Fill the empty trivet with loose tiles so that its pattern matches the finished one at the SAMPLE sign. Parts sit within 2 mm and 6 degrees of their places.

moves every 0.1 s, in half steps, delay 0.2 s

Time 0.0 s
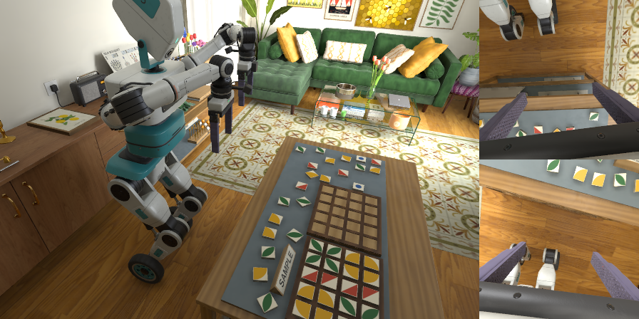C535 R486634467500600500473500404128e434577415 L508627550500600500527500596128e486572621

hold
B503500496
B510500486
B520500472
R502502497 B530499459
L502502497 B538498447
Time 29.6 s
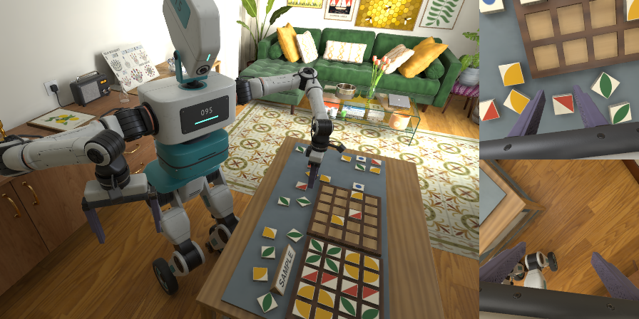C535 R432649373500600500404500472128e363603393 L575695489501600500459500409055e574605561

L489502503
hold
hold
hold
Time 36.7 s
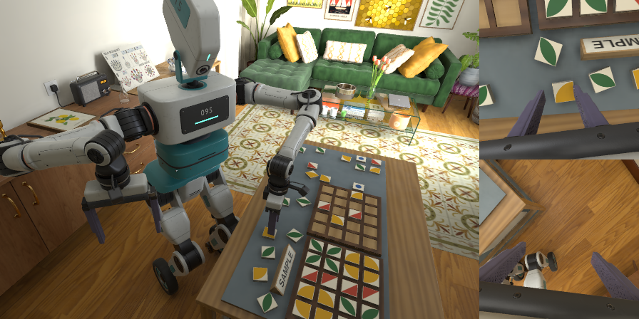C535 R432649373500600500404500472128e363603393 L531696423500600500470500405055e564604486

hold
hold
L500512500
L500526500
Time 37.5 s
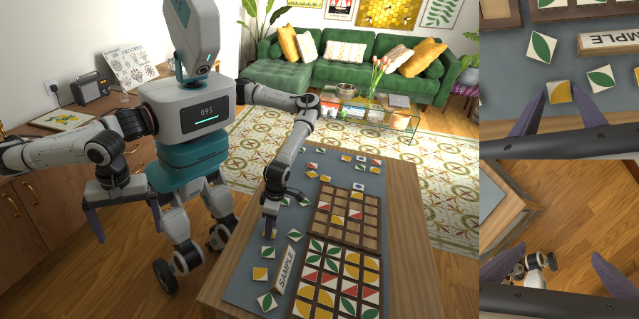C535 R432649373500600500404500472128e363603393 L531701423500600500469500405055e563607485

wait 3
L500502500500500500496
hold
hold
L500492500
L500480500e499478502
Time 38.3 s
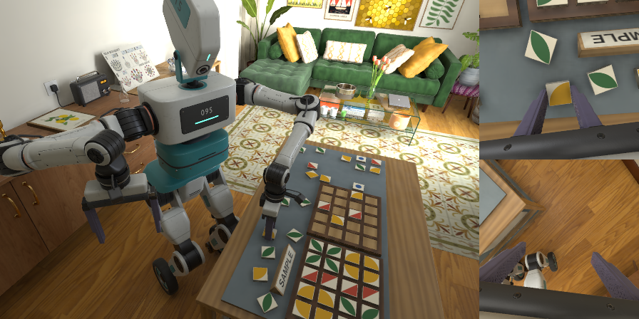C535 R432649373500600500404500472128e363603393 L531702423500600500469500405044e563607485

L500464500e499472502
L504454500500504500500e504474509
L524460502500518500500
L546472500500536500500
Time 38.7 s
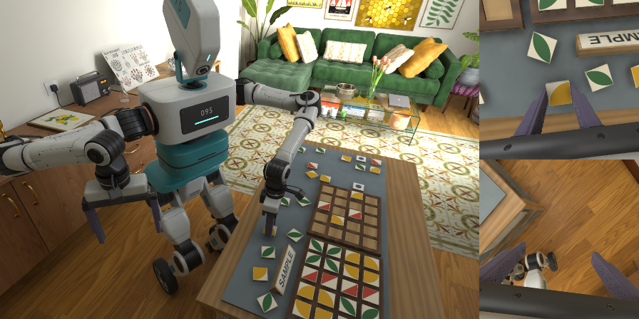C535 R432649373500600500404500472128e363603393 L532694423500600500467500406044e563602486

L572486499500554500500
L590496500500570500500
L600500501500578500500
L600500501498580499500
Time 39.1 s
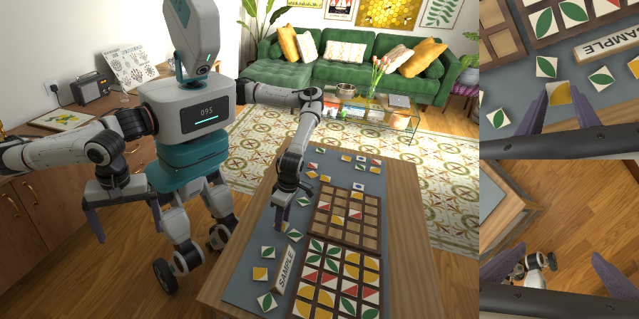C535 R432649373500600500404500472128e363603393 L546692423499600500435500424044e567603492

L600500501499580497500
L601500499499582497500
L600500501498582499500
L600502501498580499500
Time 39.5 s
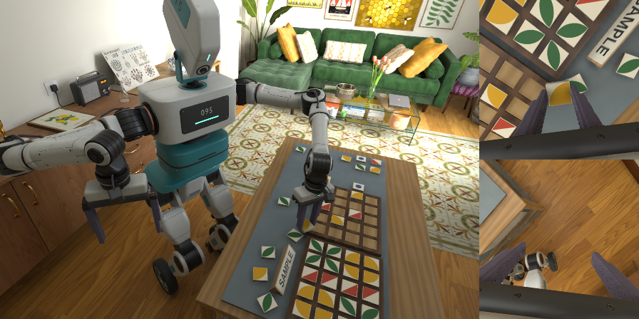C535 R432649373500600500404500472128e363603393 L568692423500600500403500475044e570607496

L591504501499572497500
L575508501501562498500
L548510500501540498500
L523508499499520497500
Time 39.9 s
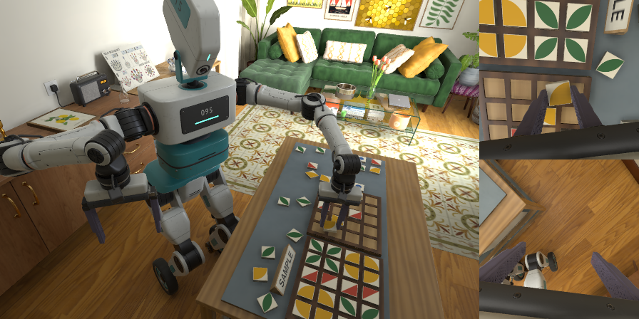C535 R432649373500600500404500472128e363603393 L589693423499600500405499531044e570611495

L510504499499510497500
L504504500
hold
L498500499
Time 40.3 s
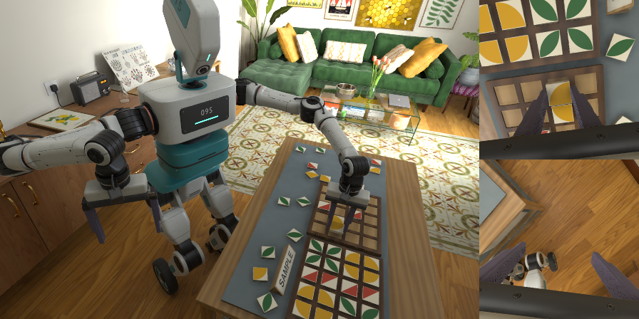C535 R432649373500600500404500472128e363603393 L591694423500600500407500537044e569612494

hold
hold
L498508499
L498516499
L498520499
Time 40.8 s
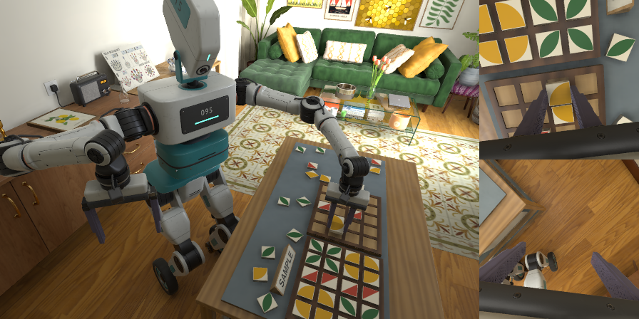C535 R432649373500600500404500472128e363603393 L591695423500600500407500537044e569612494

L501516498
L500512500
L500510500
L500506500
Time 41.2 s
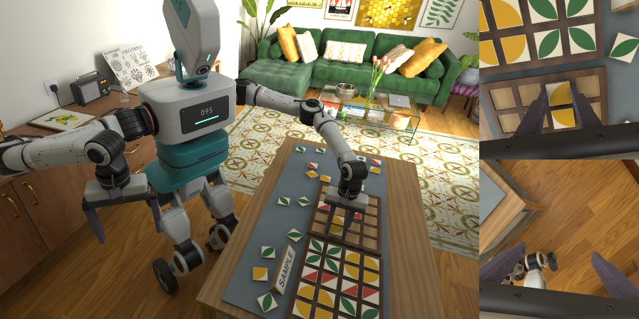C535 R432649373500600500404500472128e363603393 L590698423500600500407500537044e569614493

hold
hold
L500500500500500500510
L500500500500500500503
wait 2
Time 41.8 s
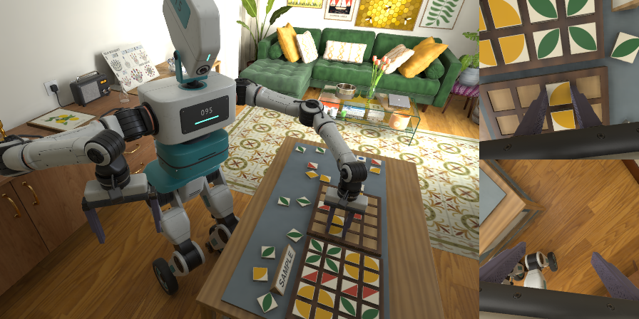C535 R432649373500600500404500472128e363603393 L590699423500600500407500537050e569615493

hold
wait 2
L500490500
L500478500
L500468500
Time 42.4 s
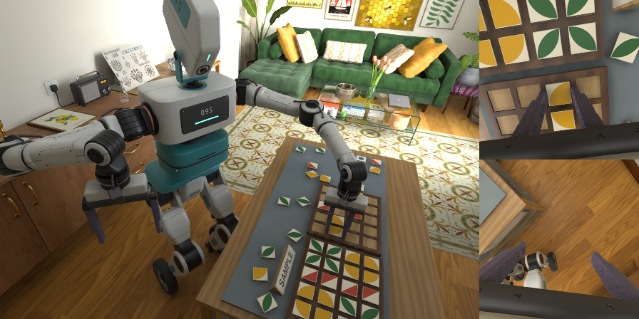C535 R432649373500600500404500472128e363603393 L590699423500600500407500537047e569614493

L503466506500500500508
L512474527
L520486555
L533494585499502502500e536482582
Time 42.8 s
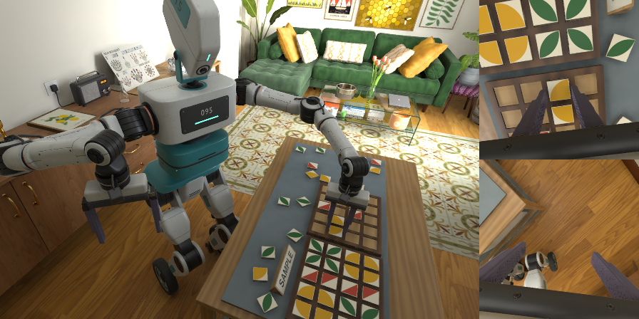C535 R432649373500600500404500472128e363603393 L591692424501600500407501537047e571611497

L542498609
L547500620502502501500
L546500622502502501500
L546500622502504501500
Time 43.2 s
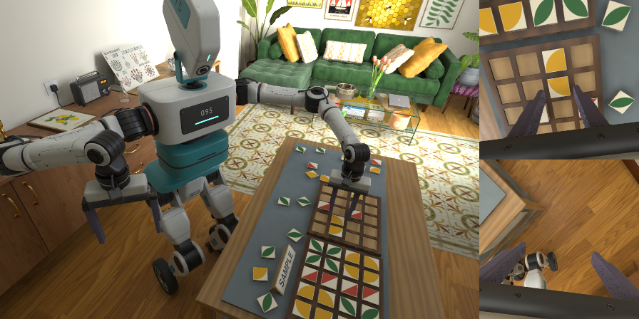C535 R432649373500600500404500472128e363603393 L599691444500600499408501538055e578608518

L546500622
L547500620
L547500620502502501500
L546500622e485498583
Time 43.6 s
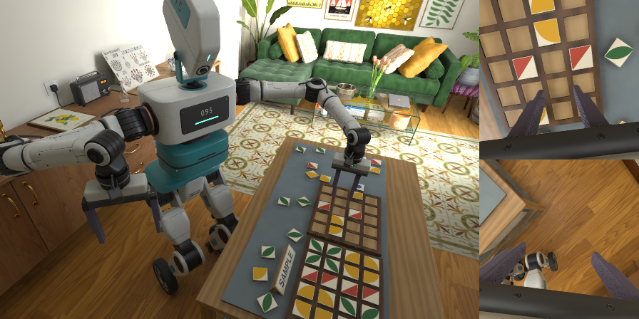C535 R432649373500600500404501472128e363603393 L609691471500600499408500540055e579608541

L546502622500502500500
L547502620500502500500
L547504620
L547506620503502499500
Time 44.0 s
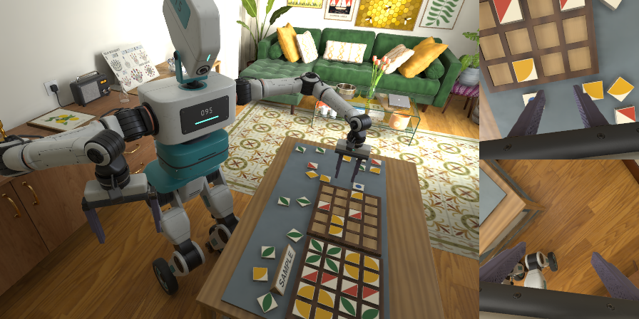C535 R432649373500600500404501472128e363603393 L619691497500600499409500542055e575609559

L547512620
L547516620500502500500
L546516618500502500500
L541512603
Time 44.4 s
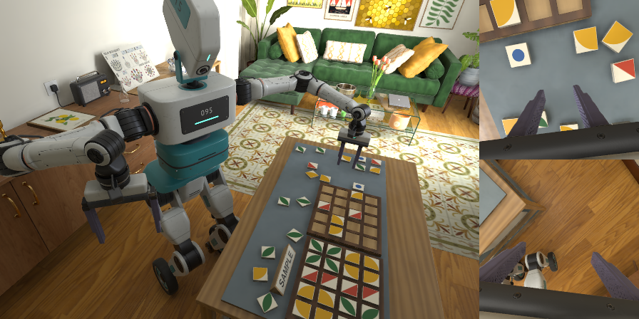C535 R432649373500600500404501472128e363603393 L629693524500600500410500543055e570611570

L532510582
L520508550
L510506524503502499500
L504502509
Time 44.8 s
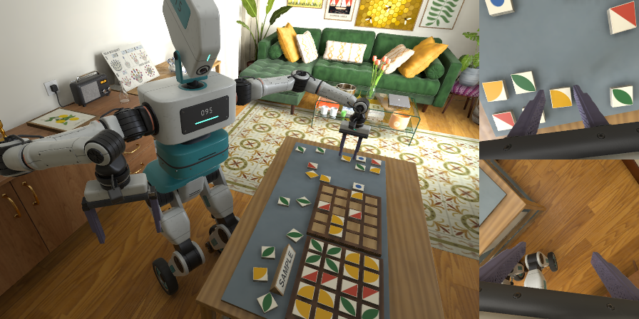C535 R432649373500600500404500472128e363603393 L637696545500600499410500544055e569612572

hold
hold
hold
L501512498
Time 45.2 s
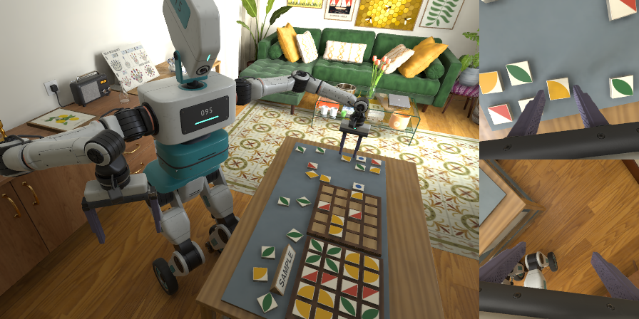C535 R432649373500600500404500472128e363603393 L638696546500600500410500545055e569612572

L501526498
L499530497
L499522497498500499486
L501514498
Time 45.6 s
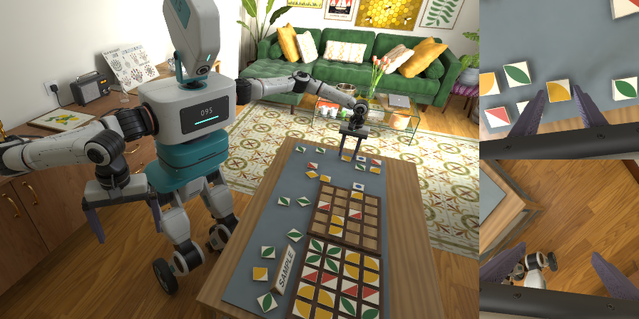C535 R432649373500600500404500472128e363603393 L638701546500600500410500544055e570613571

L500506500500500500500
L500502500
hold
hold
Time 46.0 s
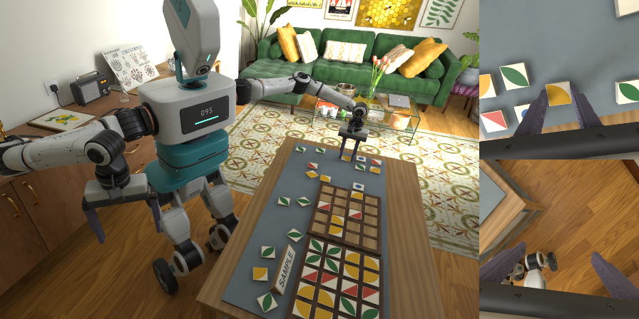C535 R432649373500600500404500472128e363603393 L638702546500600500410500544044e570613570

L500500500500500500496
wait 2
L500492500
L500480500
L501462498
L499452493
L492456473
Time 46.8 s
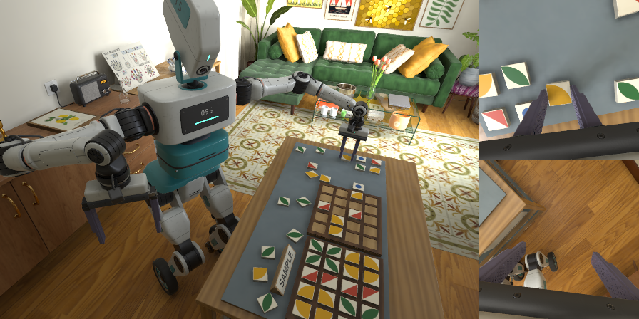C535 R432649373500600500404500472128e363603393 L638699546500600500410500544044e569613571

L487468445500498500500e504488493
Re498494503 L483482412e515486474
L479494390500498500500
L477498377500496500500
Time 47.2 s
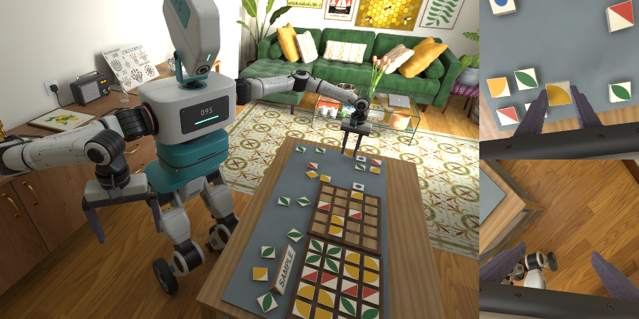C535 R432648373500600500404500472128e363602393 L636691537500600500410500544044e570610570

L474498375499496502500
L474498375
L475500376500498500500
L475502376500496500500
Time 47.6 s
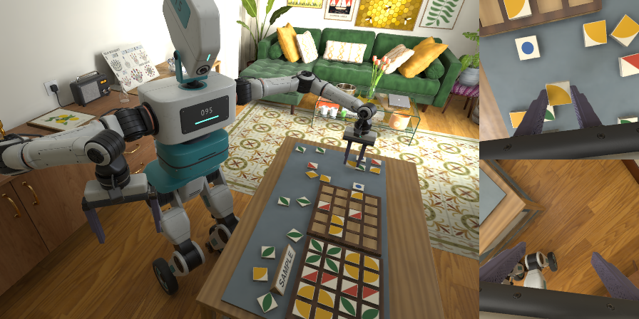C535 R432649373500600500404500472128e363602393 L631690511500600500409500541044e576609557

L476500374498496499500
L475502376498496499500e511492407
L476504379e505494402
L477506389498498499500e500508410
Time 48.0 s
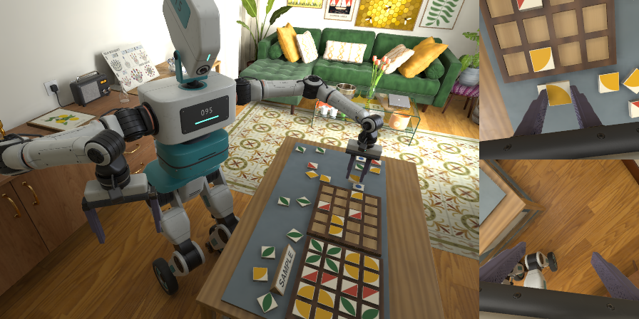C535 R432649373500600500404500472128e363602393 L626691483500600500408500539044e579608538

L480512409e496516422
L488512440498498499500e495506444
L494512469e498506471
L500506488
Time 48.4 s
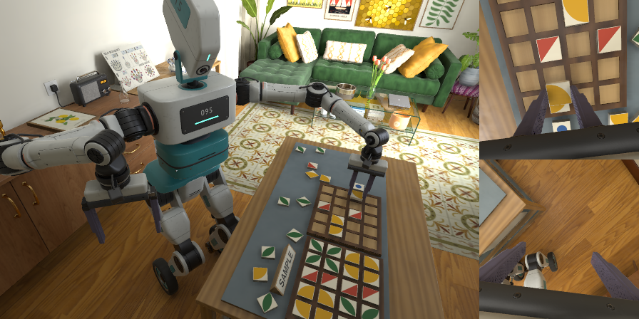C535 R432649373500600500404500472128e363602393 L621693461500600500407499538044e579610520

hold
hold
hold
L500508500
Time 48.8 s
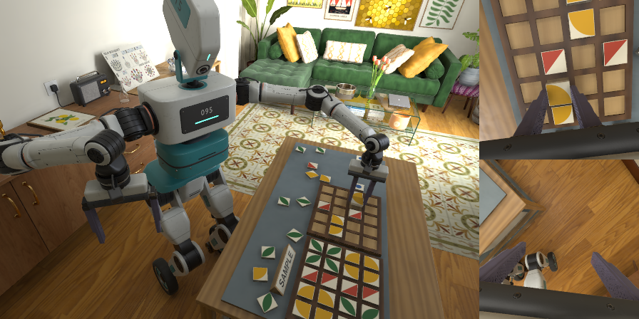C535 R432649373500600500404500472128e363602393 L621694459500600500407500537044e578611519

L500518500
L500520500
L501518498
L500514500
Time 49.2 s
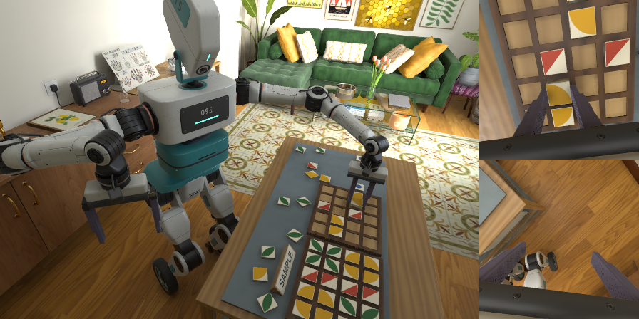C535 R432649373500600500404500472128e363602393 L621697459500600500407500537044e578612519

L500510500
L500504500
L500502500
hold
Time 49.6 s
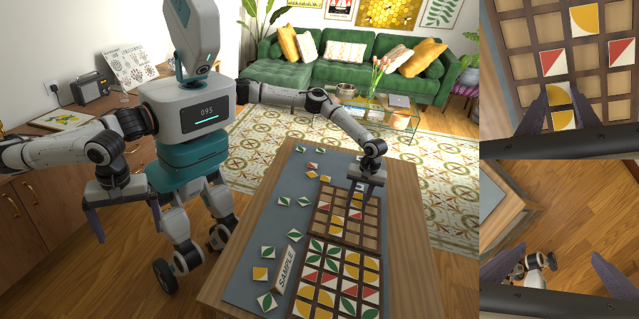C535 R432649373500600500404500472128e363602393 L621699459500600500407500537044e578613518

hold
L500500500500500500510
L500500500500500500503
hold
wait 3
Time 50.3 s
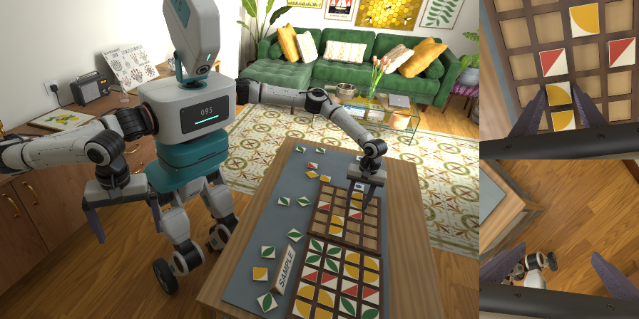C535 R432649373500600500404500472128e363602393 L621699459500600500407500537051e578613518

hold
hold
L500490500
L500480500
L499470502
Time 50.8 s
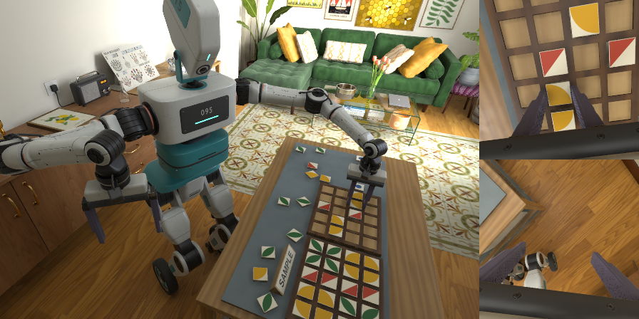C535 R432649373500600500404500472128e363602393 L621698459500600500407500537047e578613518

L498468508500500500508
L497474530
L495486559
L491496594
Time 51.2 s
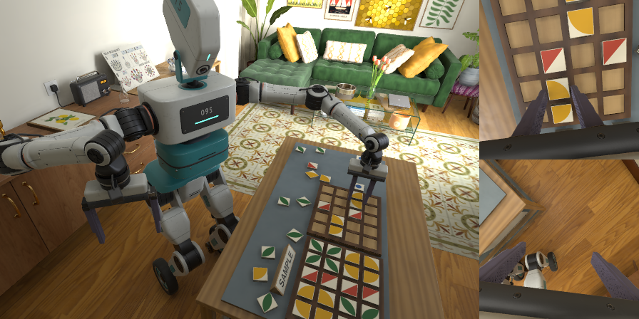C535 R432649372500600500404500472128e363602393 L620692461501600500407501537053e579610523

L489498618502502501500
L487500630
L486500632499502502500
L487502635501502503500
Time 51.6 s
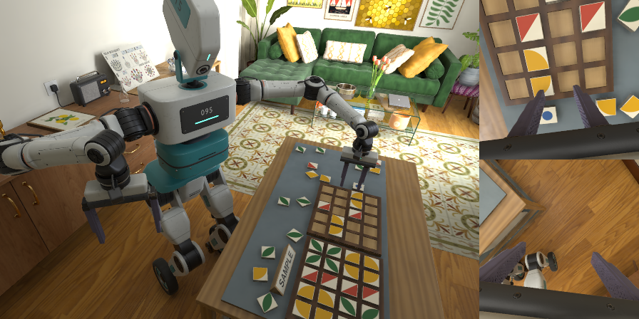C535 R432649373500600500404500472128e363602393 L618692485501600500408501538055e578608547

L487500635
L485500634502502501500
L486502632
L488504633502502501500
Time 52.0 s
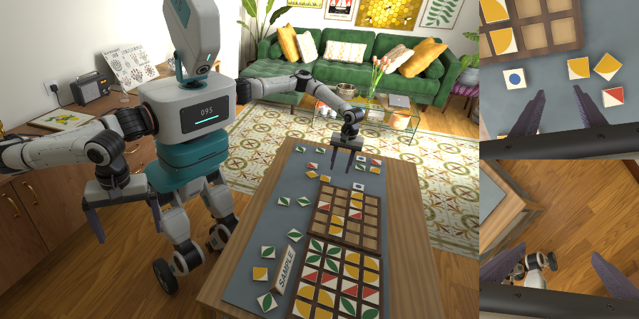C535 R432649373500600500404501472128e363602393 L614692518501600499408501540055e569611573

L487508635e432520577
L488512633502502501500e432524568
L486516627
L488516612502502501500
